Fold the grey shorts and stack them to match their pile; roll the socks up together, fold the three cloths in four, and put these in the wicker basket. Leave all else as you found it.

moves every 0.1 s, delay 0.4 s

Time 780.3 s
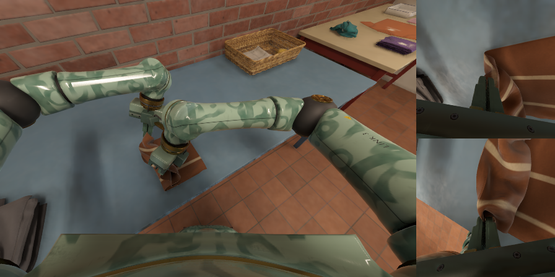C556 R463603295458589483539535585003e558558307 L443604327465589471593535494003e403544304 E500556

R505504503 L506504503
R511508506 L511508506
R514509507e514510496 L513509508
R514508507 L513509508
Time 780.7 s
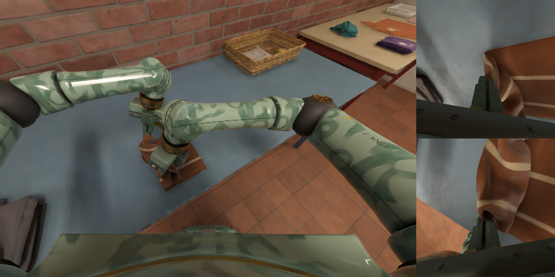C556 R463603295457589483539535585003e559558307 L443604327465589471593535494003e403544304 E500556

R513509507 L513509508
R513509508 L513508508
R514508507 L514508508
R514507507 L514508508
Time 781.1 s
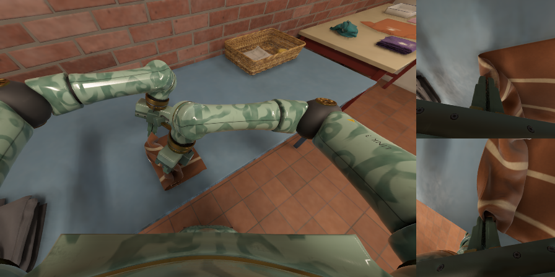C556 R467607297457589483539535585003e564562306 L448607330464589471593535494003e409547306 E500556

R514507507 L514507508
R514507508 L514507508500500500500
R514507508 L514507508
R514507508 L514507508
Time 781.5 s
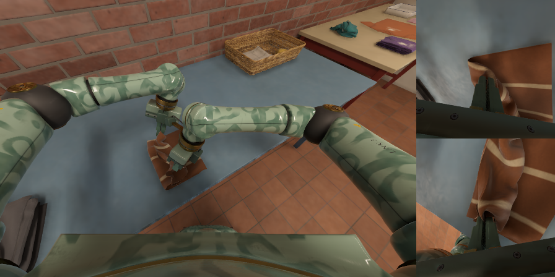C556 R473610300457589483539535585003e568563305 L453610333464589471593535494003e414550308 E500556

R515507508 L515507508
R515506509 L515506508
R515506509 L515506509
R514505508 L514505508
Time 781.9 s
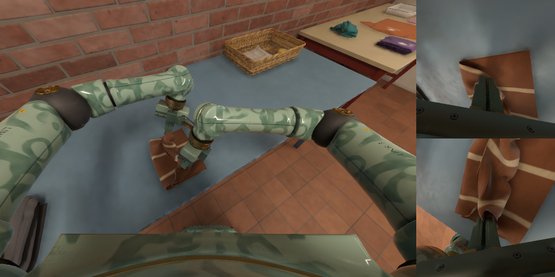C556 R480614304458589483539535585003e575565303 L460614338464589471593536494003e424553309 E500556

R509503505 L509503505
hold
hold
hold
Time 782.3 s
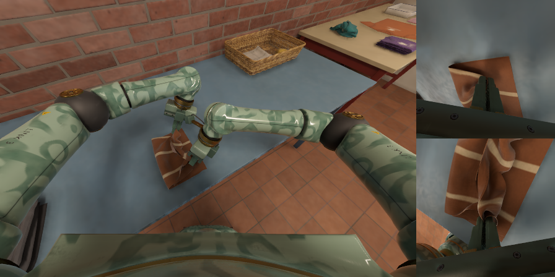C556 R485617308457589483539535585003e579566301 L465617341464589470593536494003e431555310 E500556

hold
hold
R495495496498502501500 L493494495500498502500
R491491494497503502500 L486489490500497504500
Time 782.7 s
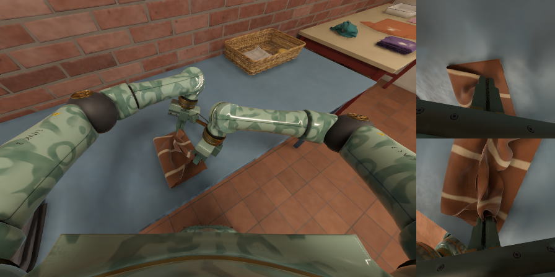C556 R488617309458589483539535585003e581566301 L468618342464589471593535494003e435556310 E500556

R488490493496504502500 L482489488500496504500
R488492493496504502500 L482491488499496504500
R487495493496504502500 L482494488499496505500
R486496491496505502500 L482496488500495505500
R485497490495505502500 L482497487500495505500
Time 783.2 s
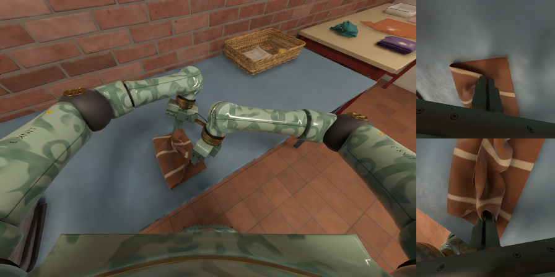C556 R486616308456588482541538583003e580566301 L465615340463588471592538496003e431554310 E500556

R485498491495504502500 L483497488500496505500
R490499494 L489498493500497503500
hold
R500499499500501500500
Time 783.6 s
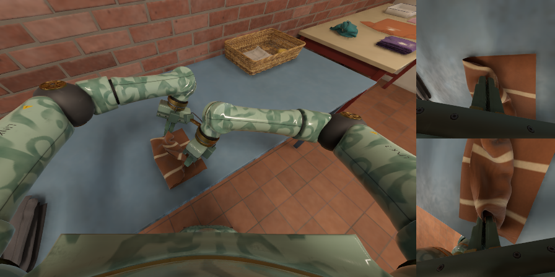C556 R480613305452585480545544578003e577566302 L457613335459585468590544503003e423550310 E500556

hold
hold
R489491493495505501500 L493491495503495504500
R479483487490510502500 L486484491505489508500
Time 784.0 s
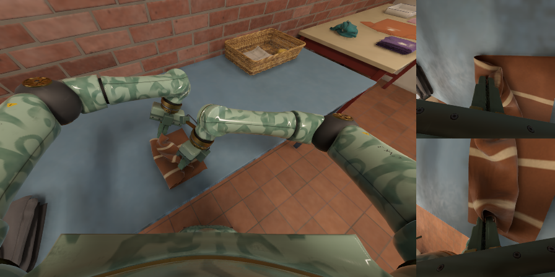C556 R476613302450584478547548574003e575567302 L452612332457584466588548507003e419548309 E500556

R476481485488512502500 L485482490505487509500
R480484487487513501500 L487485491505487508500
R486487491487513502500 L491489494505486509500
R491491494487513502500 L495493496505486509500
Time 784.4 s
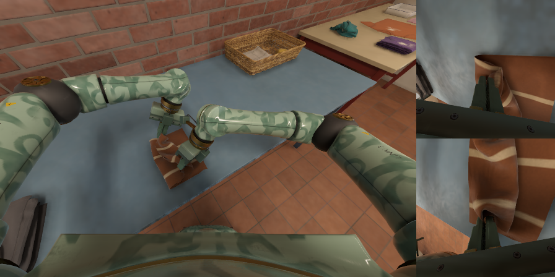C556 R474611301449583477550550570003e574567302 L451611332456583467586550510003e418546309 E500556

R497496497487511502500 L499497499505489508500
R502500500488509502500 L502500501505491507500
R506503502489508502500 L505503503504491507500
R509505504489508502500 L508505505504491507500
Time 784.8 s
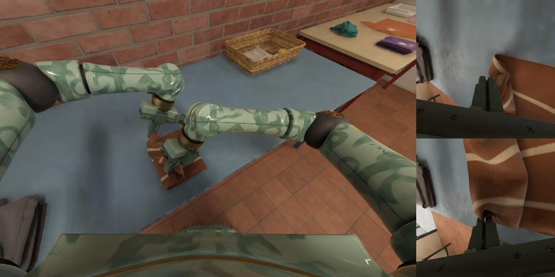C556 R465605296442577473560563550003e569567304 L445605328453581464576558531003e415538309 E500556

R511506506489507502500 L509507506505491507500
R513508507489507502500 L510508506505491507500
R514508507489508502500 L511507507505492507500
R514507507489508503500 L511507507505492507500
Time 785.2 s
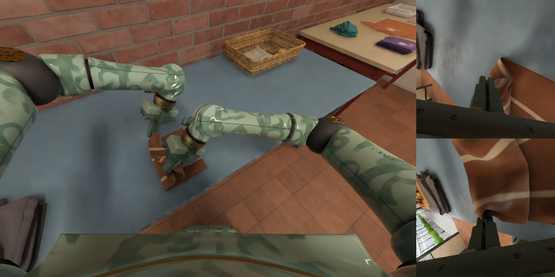C556 R466604296435569469564572528003e573570301 L446605329450578462563563546003e419535310 E500556

R515506508489506503500 L512508507504492505500
R516506509489505504500 L513509507504493504500
R517506510489505505500 L514509509505494503500
R518506510490504505500 L515509509505495503500
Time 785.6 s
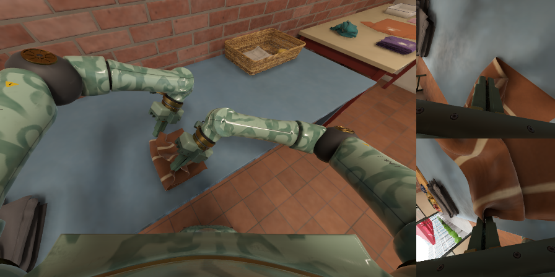C556 R471608299429562465563577508003e579574297 L450608332447575461549565558003e428537312 E500556

R512503506494502503500 L509505505503497502500
L503501501
hold
hold
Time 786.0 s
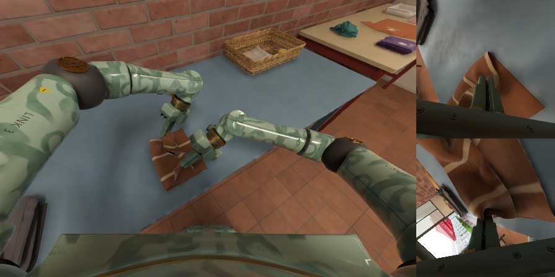C556 R479611304422549462557581488003e587580290 L457612336446574460537564568003e440542312 E500556

hold
R500500500499500500510
R500500500500500500508
R500499499500500500508
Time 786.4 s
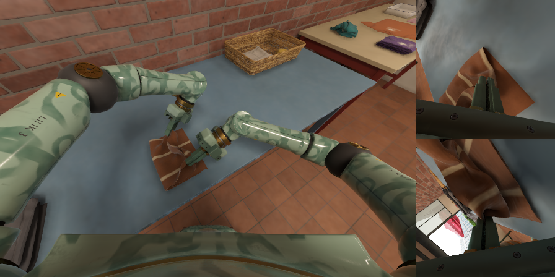C556 R481611305421547461556582485003e588580290 L458613337446574460535563570003e441542312 E500556

R500499499
hold
hold
R500500500500500500511
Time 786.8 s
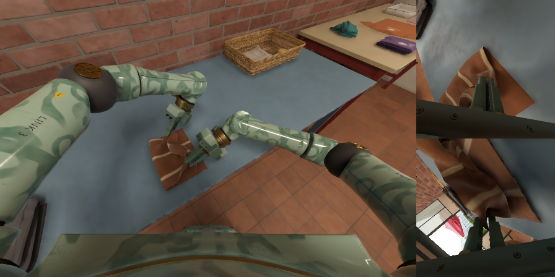C556 R481612305421547461556582484011e587580290 L458613337446574460535563570003e441542312 E500556

hold
hold
R500499499
hold
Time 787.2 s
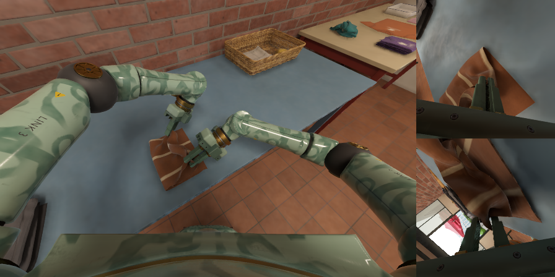C556 R481611305421546461556582484021e587580290 L458613337446574460535563570003e441542312 E500556

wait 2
R506497503
R512495506
R514492507
R514490507501500499504
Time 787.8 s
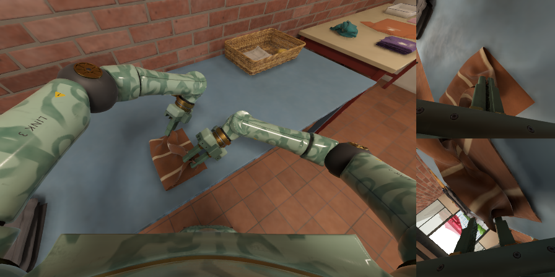C556 R481611305421546461556582484032e587580290 L458613337446574460535563570003e441542312 E500556

R516489507505499496500
R517488507509497492504
R518486506511496490500
R517485505511497491500
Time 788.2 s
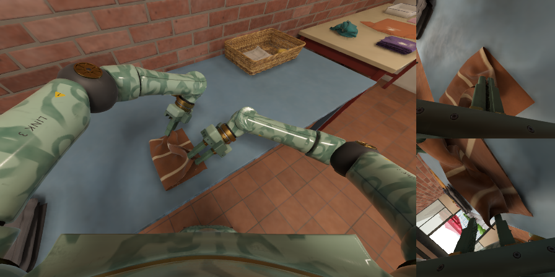C556 R486609307421547461556582484032e590579290 L458613337446574460535563570003e441542312 E500556

R511490503507498494500
R504496501
R500499500
hold
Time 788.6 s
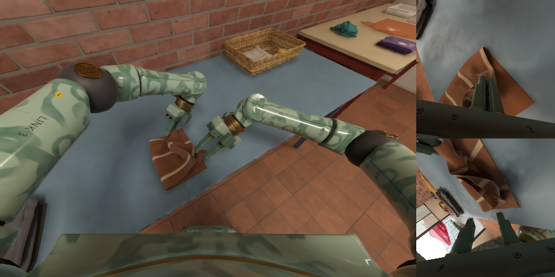C556 R494603310428560465565576497040e595570292 L458613337446574460535563570003e441542312 E500556

hold
hold
hold
R503498500 L500500500500500500510
R505497501500500500503 L500499500500500500513
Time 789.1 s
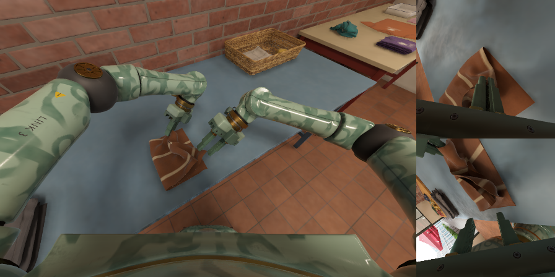C556 R495602311431564467568573500040e597566293 L458613337446574460535563570003e441542312 E500556

R507497501 L501499500
R507497501500500500503 L501499500500500500508
R506496501
R506496501 L500499500500500500508
R506497500 L501499500
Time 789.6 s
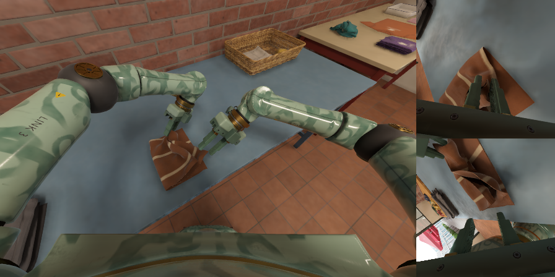C556 R497601311431564467568573500043e597566293 L458613337446574460535563570016e441542312 E500556

R506497500
R504498500
hold
hold
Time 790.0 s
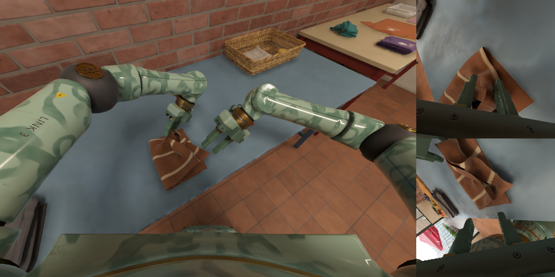C556 R500600312431564467568573500044e599565292 L459613337446574460535563570032e442542312 E500556

hold
R503497500504498497504 L499497506500499498503
R507493500508496494506 L498494512501499496504
R507491500510496492500 L497492512501499495500
R505491499510496491500 L496490510501499494505
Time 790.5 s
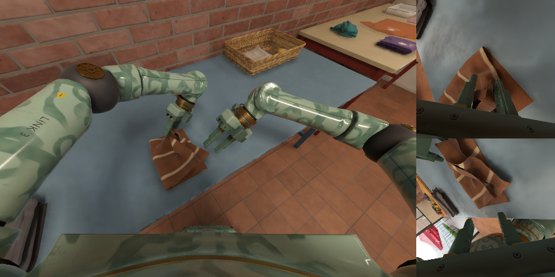C556 R501599312431564467568573500044e601564292 L459613337446574460535563570032e442542312 E500556

R503491498510496491500 L496489509502502491500
R502490498509495491504 L497487508503506487504
R500489497509495491500 L496483506504509485500
R498489496509495491500 L496481505504509485505
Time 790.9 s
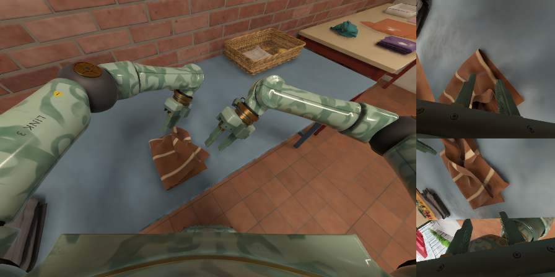C556 R504596312439574472574566512050e601560293 L458610342451577460537560570041e441542312 E500556

R495489495509495490500 L496478503504508484500
R494489495509496491500 L496478502504508485500
R496493497506498495500 L497485501502505491500
L499494499
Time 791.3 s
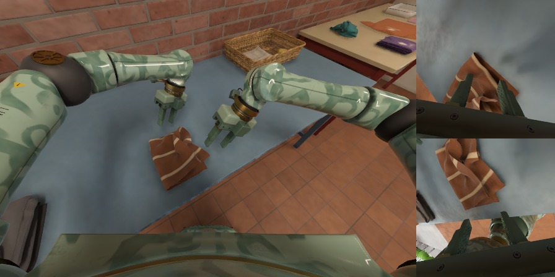C556 R504592311451585479581553525054e599552297 L456604345463587467555549568050e431537312 E500556

hold
hold
R499499499
hold
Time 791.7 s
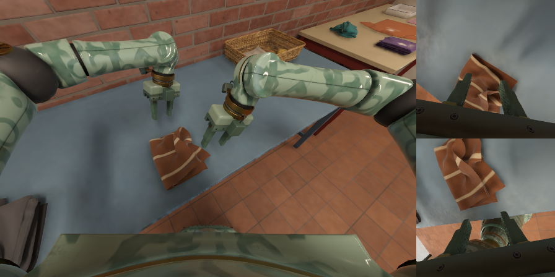C556 R502589310461591486585541534054e594545302 L455597346476593474568535564050e418534310 E500556

R499499499
R499499499
hold
hold
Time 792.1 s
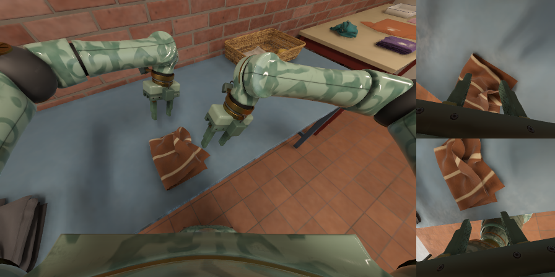C556 R502589310461591486585541534054e594545302 L455597346476593473568536564050e418533310 E500556

L509501501504504496500
L517502503507508492503
L519503502508509491500
L518504501508509491505
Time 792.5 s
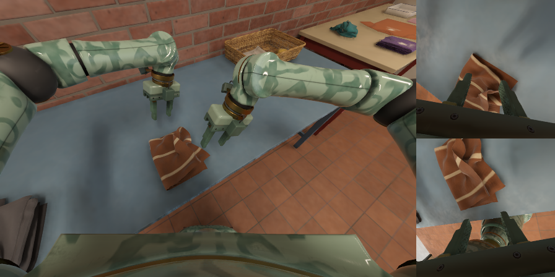C556 R502589309461591486584542534054e594544302 L455597346476593473568536564050e418533310 E500556

L516506501508509490500
L514507501508509490500
L512508499508509491500
L511508498508509491500
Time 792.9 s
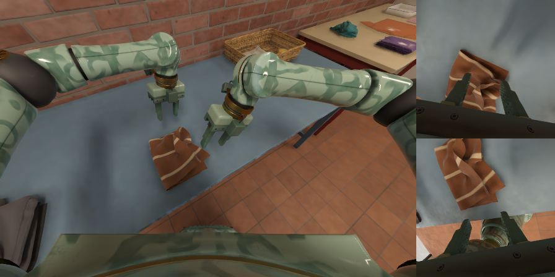C556 R502589309461591485584542534054e594544302 L463599347485598486579520558055e415537309 E500556

L509510496508508490500
L508512495508508488500
L507513496508508488500
L506515498507507489500
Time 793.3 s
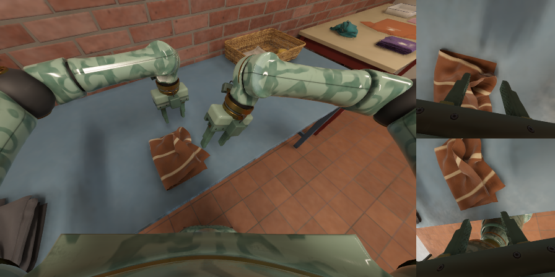C556 R502589309461591485584542534054e594544302 L468602347496600497587505549055e411542308 E500556

L504515499505504493500
L502515500502502498500
L502515500
L503514500
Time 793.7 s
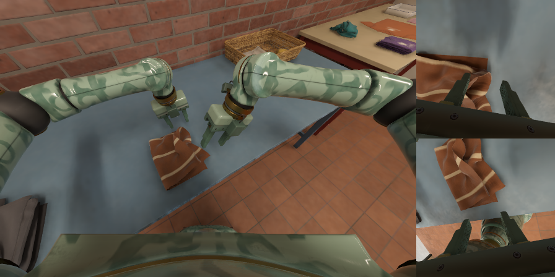C556 R502589309461591485584542534054e594544302 L472608345516598509592482536055e402552302 E500556

L501508501
L500503500
hold
hold
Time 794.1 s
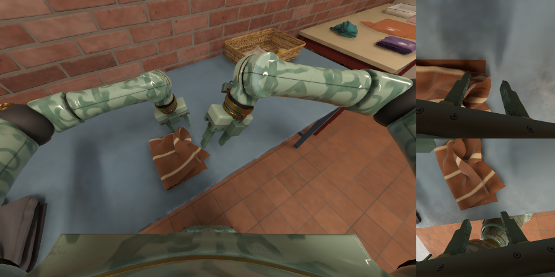C556 R502589309461591485584542534054e594544302 L472614346517598510592480534055e401556301 E500556

hold
L500499499500500500487
hold
hold
hold
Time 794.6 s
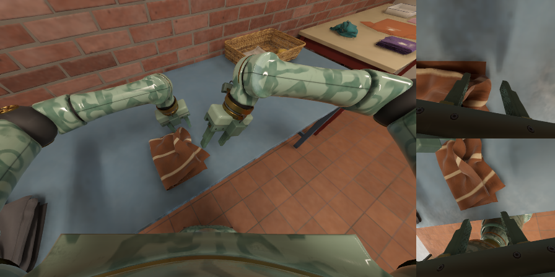C556 R502589309461591486584542534054e594544302 L473616346518598510592480534055e402557301 E500556

L500500500500500500486
hold
L501499499
L501499499500500500486
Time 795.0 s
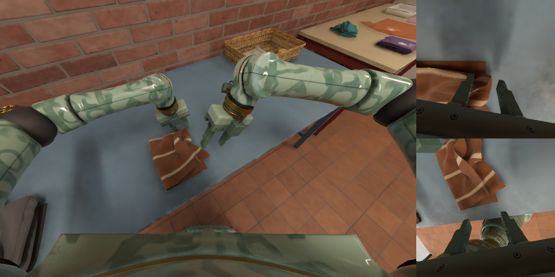C556 R502589309461591485584542534054e594544302 L473616346518598510592480534042e402557301 E500556

hold
L500500499500500500493
L501500499500500500493
L501500499500500500495
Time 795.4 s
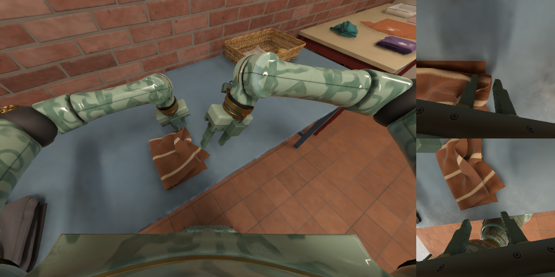C556 R502589309461591485584542534054e594544302 L473616346518598510592480534015e402557301 E500556

hold
hold
hold
hold
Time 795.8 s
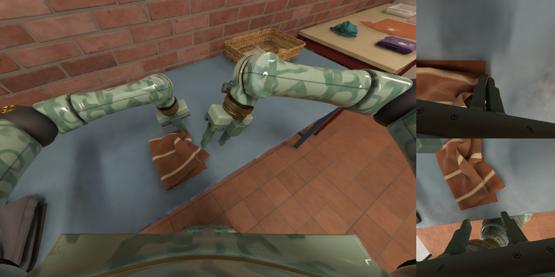C556 R502589309461591485584542534054e594544302 L473616345518598510592480534004e402557301 E500556

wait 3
L499499503497498505500
L498499506495497511500
L498499507493496514500
L497499506493496515500
L497498506494496514500
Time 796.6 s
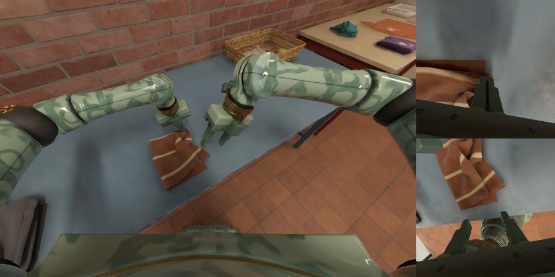C556 R502589309461591485584542534054e594544302 L473616346517598510592481534002e402557301 E500556

L497498506494496514500
L497500506494496514500
L498501506495497512500
L498502505496497512500
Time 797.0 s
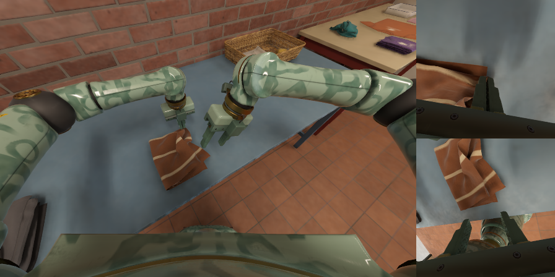C556 R502589309461591485585542534054e594544302 L472616349496600500591503541002e413553307 E500556

L498503505497497512500
L498504505497497512500
L498505505496497511500
hold
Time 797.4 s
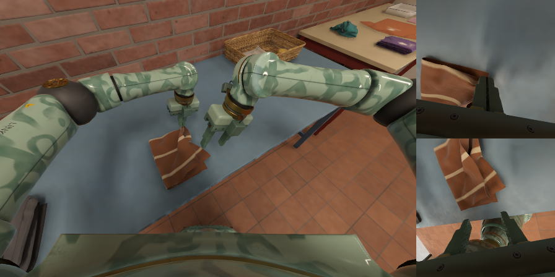C556 R502589309461591486585541534054e594544302 L471616352475596491585527545002e430549311 E500556

L500500500500500502500
hold
hold
L500500500
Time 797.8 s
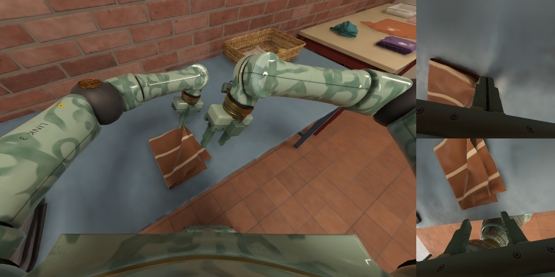C556 R502589309461591485584542534054e593544302 L470618354462591485579541547002e442550311 E500556

hold
hold
hold
hold
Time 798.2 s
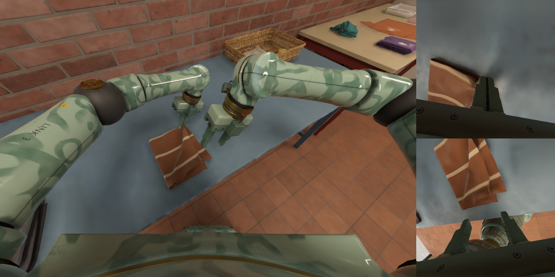C556 R502589309461591485584542534054e594544302 L470618354462591485579540547002e442550311 E500556

hold
L497500496
L494501494
L495501495
L498500498
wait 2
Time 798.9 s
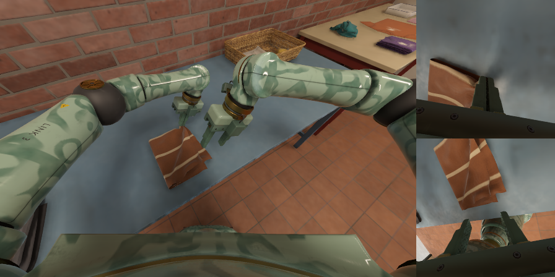C556 R502589309461591485584542534054e594544302 L469618353462591486579540547002e439550311 E500556

L500499499500500501511
hold
L500500500500500500500
hold
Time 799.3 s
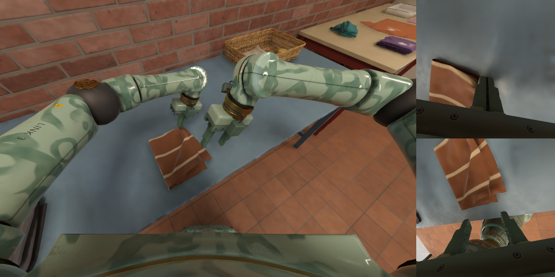C556 R502589309461591485584542534054e594544302 L468618352462591485579540547002e439550311 E500556

L500500499500500500513
L500499499
hold
hold
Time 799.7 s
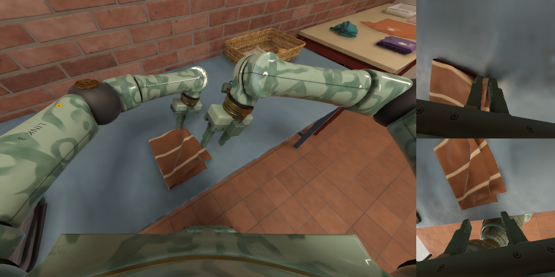C556 R502589309461591485584542534054e594544302 L468618352461591485578541547013e439550311 E500556

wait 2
R496502497502499497500 L498493504502500497504
R492504495504498495500 L497486508503500495508
R488505493505497494500 L497483508503500494500
R487506492504497494503 L498483505503500494506
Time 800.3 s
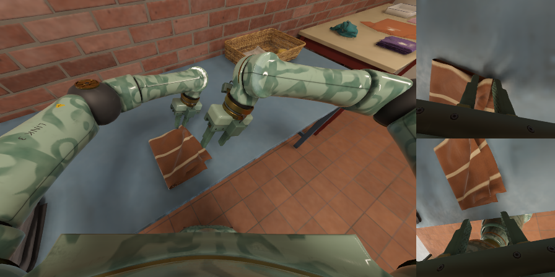C556 R502589309461591485584542534054e594544302 L468618352461591485578541547026e439550311 E500556

R485506492504498494500 L496481499502499492500
R482506491505498494500 L492480493501499490505
R478506490505498494500 L485478486500499489500
R476507488505498494500e463496508 L480479481499498489505
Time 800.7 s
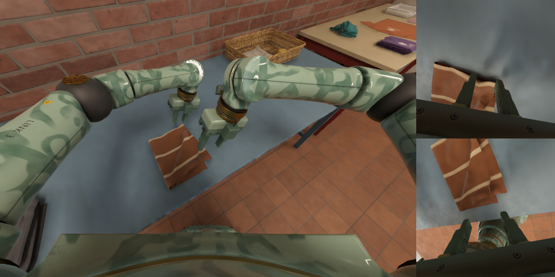C556 R499590308467594489586535538054e589543304 L468614355467594488581535548034e435548312 E500556

R476507488505498493500e461496506 L478483479499498489500
R476507488505498493500 L478488479499499489500
R476508488506498494500 L479493478499499490500
R476508488506497495500 L480498478500499492505
